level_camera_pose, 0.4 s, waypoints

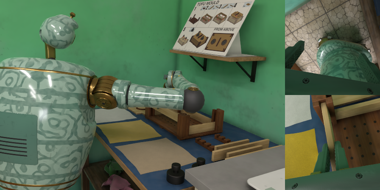R 101 387 1373, -27 79 55, 90 0 44, 11. L -472 669 1302, 0 100 0, 97 0 -23, 110. Base. Camera 1307, 1 23 97, 100 -2 0
R525597593473579555590500544011 L382667576500600500597500477110 B500500500

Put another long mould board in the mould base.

R525606593473579555590500544000 L382667575
